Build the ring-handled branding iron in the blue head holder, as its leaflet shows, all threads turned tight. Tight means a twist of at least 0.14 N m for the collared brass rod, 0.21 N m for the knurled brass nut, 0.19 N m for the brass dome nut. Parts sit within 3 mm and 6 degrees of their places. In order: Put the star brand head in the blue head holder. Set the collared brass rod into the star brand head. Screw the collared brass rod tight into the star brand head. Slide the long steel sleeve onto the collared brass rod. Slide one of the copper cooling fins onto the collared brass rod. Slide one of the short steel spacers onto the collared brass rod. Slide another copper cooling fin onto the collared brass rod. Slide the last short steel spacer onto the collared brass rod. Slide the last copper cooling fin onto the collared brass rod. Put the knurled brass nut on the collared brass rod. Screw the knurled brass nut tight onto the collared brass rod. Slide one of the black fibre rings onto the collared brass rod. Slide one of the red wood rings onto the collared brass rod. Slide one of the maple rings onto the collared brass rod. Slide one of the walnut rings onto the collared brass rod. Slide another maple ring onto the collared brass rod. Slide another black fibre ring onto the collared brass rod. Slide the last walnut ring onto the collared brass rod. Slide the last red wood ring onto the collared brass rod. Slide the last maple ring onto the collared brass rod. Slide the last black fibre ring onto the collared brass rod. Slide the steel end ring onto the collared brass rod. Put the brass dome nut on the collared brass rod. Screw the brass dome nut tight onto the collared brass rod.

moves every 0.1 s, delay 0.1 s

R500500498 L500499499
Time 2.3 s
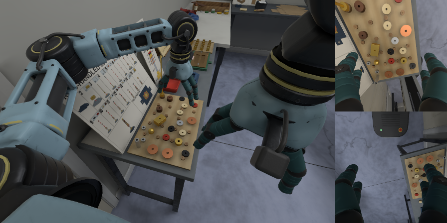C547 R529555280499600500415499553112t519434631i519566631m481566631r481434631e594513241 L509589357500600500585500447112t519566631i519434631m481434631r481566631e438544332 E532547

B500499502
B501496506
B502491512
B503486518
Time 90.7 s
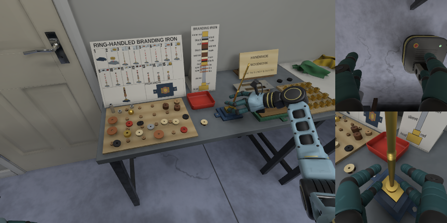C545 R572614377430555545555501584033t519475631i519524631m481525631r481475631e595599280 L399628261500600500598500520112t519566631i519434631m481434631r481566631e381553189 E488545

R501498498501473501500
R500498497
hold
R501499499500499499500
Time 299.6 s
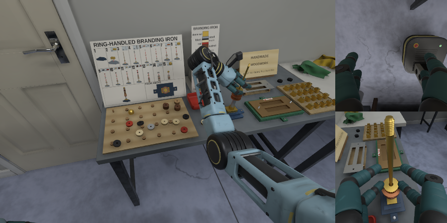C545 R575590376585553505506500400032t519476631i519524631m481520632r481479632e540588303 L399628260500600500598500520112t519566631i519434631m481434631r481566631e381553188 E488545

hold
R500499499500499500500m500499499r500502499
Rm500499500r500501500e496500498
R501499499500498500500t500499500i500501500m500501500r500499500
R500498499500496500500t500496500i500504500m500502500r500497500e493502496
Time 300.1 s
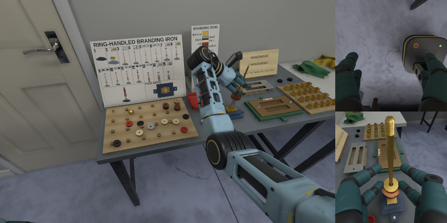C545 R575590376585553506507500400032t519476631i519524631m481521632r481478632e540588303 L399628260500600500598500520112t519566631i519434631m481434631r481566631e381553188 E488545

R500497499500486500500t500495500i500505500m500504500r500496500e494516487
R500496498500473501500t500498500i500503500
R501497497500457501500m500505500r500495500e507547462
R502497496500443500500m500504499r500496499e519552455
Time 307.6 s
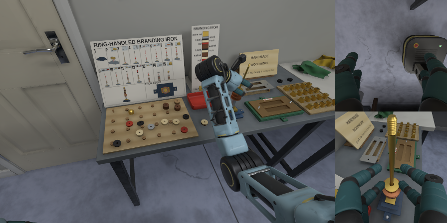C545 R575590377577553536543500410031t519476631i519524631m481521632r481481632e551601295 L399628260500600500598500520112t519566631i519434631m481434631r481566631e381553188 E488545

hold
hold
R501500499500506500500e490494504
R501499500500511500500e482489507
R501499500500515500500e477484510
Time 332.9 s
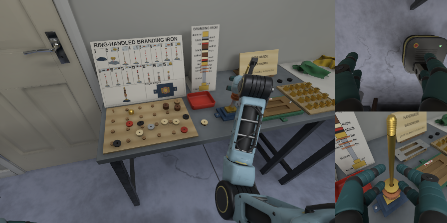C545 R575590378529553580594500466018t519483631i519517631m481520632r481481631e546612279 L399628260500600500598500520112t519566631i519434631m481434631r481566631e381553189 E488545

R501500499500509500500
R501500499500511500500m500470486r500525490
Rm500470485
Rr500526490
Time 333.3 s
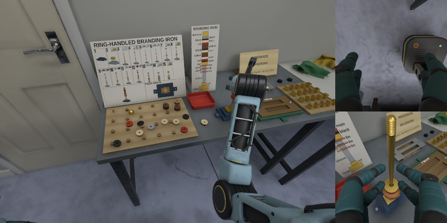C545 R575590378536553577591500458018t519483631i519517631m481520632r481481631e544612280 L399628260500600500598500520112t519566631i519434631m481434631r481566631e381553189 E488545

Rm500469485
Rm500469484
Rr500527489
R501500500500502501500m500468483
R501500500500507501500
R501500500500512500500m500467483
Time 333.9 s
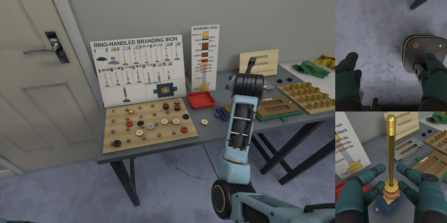C545 R575590378537553576590500456018t519483631i519517631m481520632r481481632e544612280 L399628260500600500598500520112t519566631i519434631m481434631r481566631e381553189 E488545

Rm500467482r500528488
R501500499500506500500
Rm500466482
R501500499m500466481r500529488
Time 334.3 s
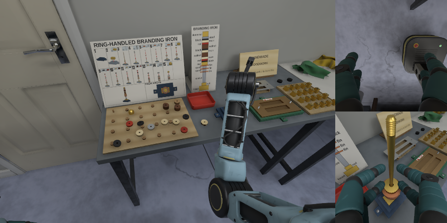C545 R575590378544553572585500448018t519483631i519517631m481520632r481481632e542610281 L399628260500600500598500520112t519566631i519434631m481434631r481566631e381553189 E488545

hold
Rm500465481r500529487
R501500499500504500500m500465480r500530487
R501500500500510500500
R501500500500512500500
Rm500464480r500531486
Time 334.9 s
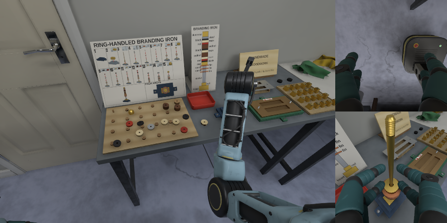C545 R575590378547553570583500444018t519483631i519517631m481520632r481481632e541610282 L399628260500600500598500520112t519566631i519434631m481434631r481566631e381553189 E488545

hold
hold
Rm500463479
Rr500532485
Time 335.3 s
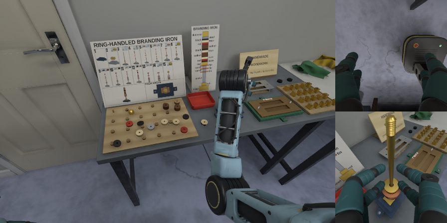C545 R575590378552553567579500439018t519483631i519517631m481520632r481481632e539609282 L399628260500600500598500520112t519566631i519434631m481434631r481566631e381553189 E488545

R501499499500502500500
R501499499500507500500
R501499499501512500500m500462479
R501499499501515500500m500462478r500533484
R501499499500515500500
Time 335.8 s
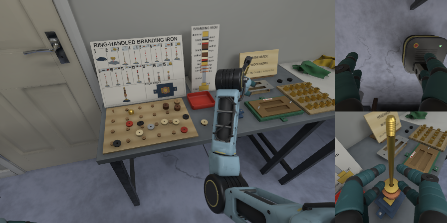C545 R575590377557553563574500433018t519483631i519517631m481520632r481481632e539608283 L399628260500600500598500520112t519566631i519434631m481434631r481566631e381553189 E488545

R501499499500511500500
R501499499500507500500r500534484
Rr500534483
hold
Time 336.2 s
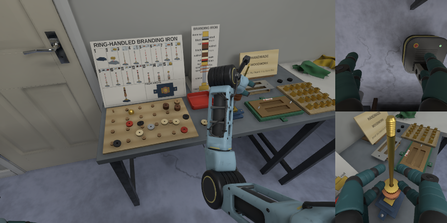C545 R575590377564553556566500425018t519483631i519517631m481520632r481481632e537606285 L399628260500600500598500520112t519566631i519434631m481434631r481566631e381553188 E488545

hold
R501500499500506500500r500535483
R501500499500511500500r500535482
R501499499500515500500e499490512
R501499499500516500500
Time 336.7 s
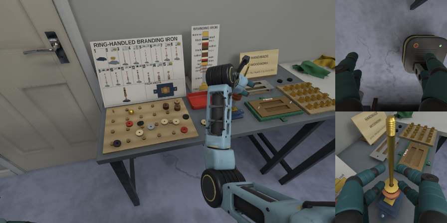C545 R575590377565553554564500423018t519483631i519517631m481520632r481481632e536605286 L399628260500600500598500520112t519566631i519434631m481434631r481566631e381553188 E488545

R501499499500512500500r500536482
hold
Rr500536481
hold
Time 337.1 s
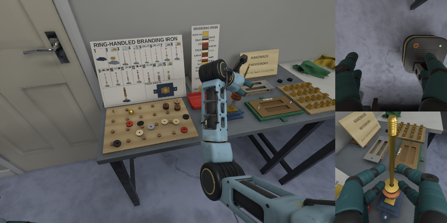C545 R575590377573553544552499414018t519483631i519517631m481520632r481481631e536603289 L399628260500600500598500520112t519566631i519434631m481434631r481566631e381553188 E488545

hold
R501499499500508501500
R501499499501512501500r500536481
R501499499500512500500
R501500499500507500500m500462478
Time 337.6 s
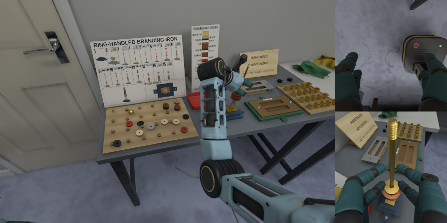C545 R575590377575553539546500411018t519483631i519517631m481519632r481482631e536601291 L399628260500600500598500520112t519566631i519434631m481434631r481566631e381553188 E488545

hold
hold
hold
Rt500488500i500512500m500472483r500525486
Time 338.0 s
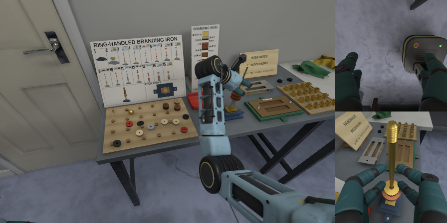C545 R576590377578553535541500409018t519483631i519517631m481519632r481482631e535600292 L399628260500600500598500520112t519566631i519434631m481434631r481566631e381553188 E488545

Rm500474484r500523487
Rt500491500m500476485r500522487
Ri500504500m500478487r500520489
R500499498m500479489r500518491
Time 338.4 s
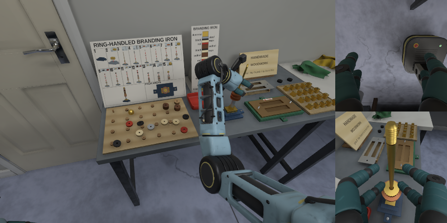C545 R576590377577553535541500409040t519472631i519528631m481519630r481482629e535600292 L399628260500600500598500520112t519566631i519434631m481434631r481566631e381553188 E488545

Rm500481490r500517492
Rm500482491r500515493
Rm500484492r500514494
Rm500485493r500512496
Rm500487494r500511497
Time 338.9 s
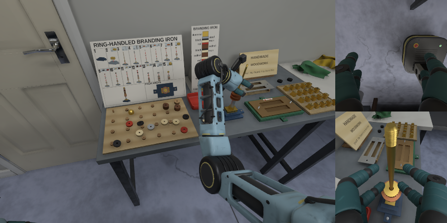C545 R576590377578553535541500409040t519472631i519528631m481520629r481480629e535600292 L399628260500600500598500520112t519566631i519434631m481434631r481566631e381553188 E488545

Rm500488495r500509498
Rm500490496r500507498
Rm500491497r500506499
Rm500493497r500504499
Rm500495498r500503500
Rm500496499r500502500
Rm500498500r500500501
Rm500499500r500499501
Rm500501501r500498501
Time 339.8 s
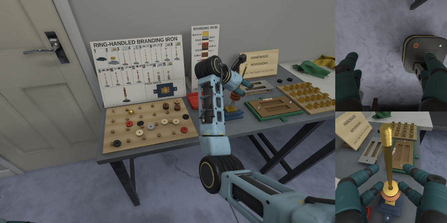C545 R576590377578553535541500409040t519472631i519528631m481520629r481478630e535600292 L399628260500600500598500520112t519566631i519434631m481434631r481566631e381553188 E488545

Rm500503501r500498500
Rm500504501r500497500
Rm500504501r500496500
Rm500505501r500496500
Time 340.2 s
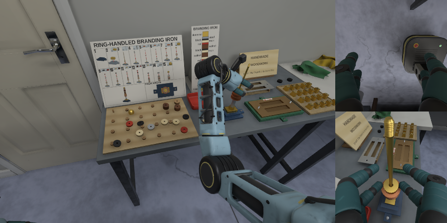C545 R576590377578553534541500409040t519472631i519528631m481523630r481476631e535600292 L399628260500600500598500520112t519566631i519434631m481434631r481566631e381553189 E488545

Rm500505501
hold
Rm500502500
hold
hold
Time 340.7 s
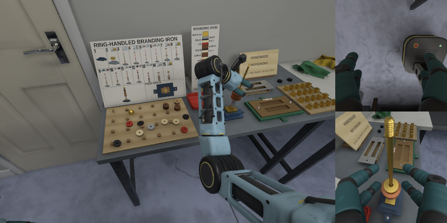C545 R576590377578553534541500409040t519472631i519528631m481528631r481472631e535599292 L399628260500600500598500520112t519566631i519434631m481434631r481566631e381553189 E488545

R501499499500488500500t500501500i500499500m500499500
R500497499500475501500
R501497497500459501500
R502497497500448500500e519530469
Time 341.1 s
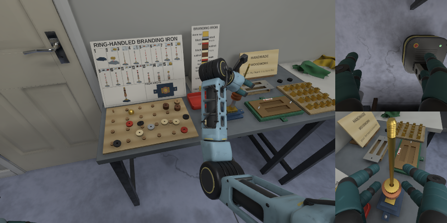C545 R575590377570554547556500417039t519472631i519528631m481528631r481472631e536602290 L399628260500600500598500520112t519566631i519434631m481434631r481566631e381553188 E488545

R503498497501442499500
R503499498502441499500r500501500
R502500499502450499500e537514490
R502500499502462500500
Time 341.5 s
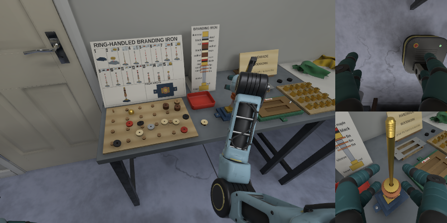C545 R575590378527554580595500468039t519473631i519527631m481527631r481472631e543611281 L399628260500600500598500520112t519566631i519434631m481434631r481566631e381553189 E488545

R501501499501477500500
R501500499
hold
hold
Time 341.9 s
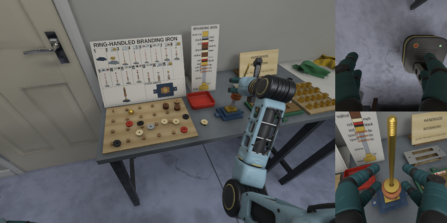C545 R574590378506553585600499494039t519473631i519527631m481527631r481473631e551613280 L399628260500600500598500520112t519566631i519434631m481434631r481566631e381553189 E488545

hold
Rt500506500i500495500m500495500r500504500
hold
Rt500506500i500495500m500495500r500504500
Ri500496500m500496500r500504500
